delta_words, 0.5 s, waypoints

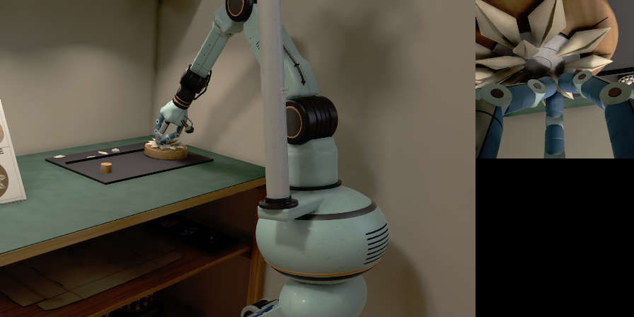R -222 456 1907, -41 88 25, -89 -33 -30, 5, tips 0 -7 144, 11 6 146, -11 6 147. Base. Camera 518, 2 25 97, 100 -9 0

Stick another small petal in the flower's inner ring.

R left 1 down 3 near 1 tipleft 4 open 18t500484503i504503500m494503500 B500500500
